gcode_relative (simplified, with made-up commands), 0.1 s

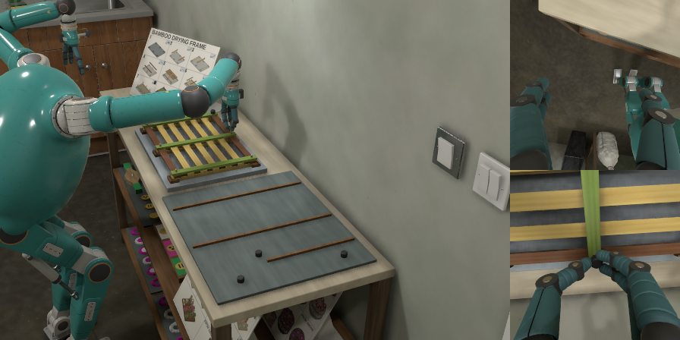R 610 -224 82, 1 4 -100, 22 97 5, 7, tips 0 -13 145, 12 10 146, -12 13 146. L 291 404 190, 0 0 -100, 0 -100 0, 126, tips 0 75 145, 12 -74 147, -12 -74 147. Base. Camera -426 -1833 958, 51 71 -48, 82 -58 0

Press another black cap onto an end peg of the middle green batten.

T1 G91 G1 X0.1 Y-0.6 Z-4.1 A0.0 B0.0 C0.0 S0.0
